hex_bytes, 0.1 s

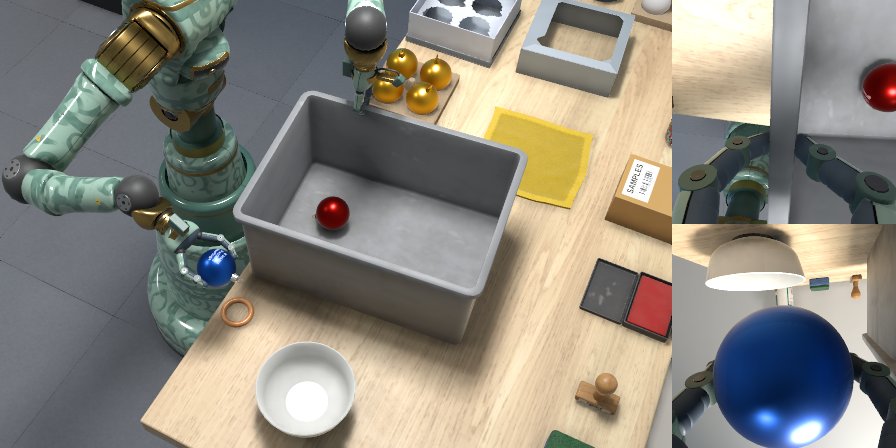R -191 999 640, 75 29 -60, 63 -1 78, 54, tips 0 -33 96, 0 32 97. L 38 958 938, 0 100 0, -38 0 -92, 6, tips 0 8 95, 0 -9 96. Camera 2036, -1 81 59, 100 1 0

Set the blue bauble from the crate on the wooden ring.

87D83385680C7DD76A88F800800800800800800800800800800800800FFF800800800800800800
